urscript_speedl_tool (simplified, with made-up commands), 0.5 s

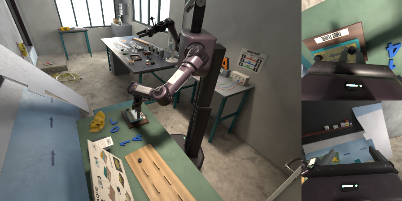R -95 290 1405, -93 29 -21, -22 2 98, 110. L -83 807 958, 0 100 0, 7 0 -100, 24. Base. Camera 878, 1 57 82, 100 -2 0

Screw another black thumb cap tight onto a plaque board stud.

right: speedl(in_tool([0.000, 0.000, 0.000, 0.00, 0.00, 0.00]), a=5)
right: rq_move(0)
left: speedl(in_tool([0.000, 0.000, 0.001, 0.00, -0.01, 1.01]), a=5)
left: rq_move(223)
set_base([0.000, 0.000, 0.000])
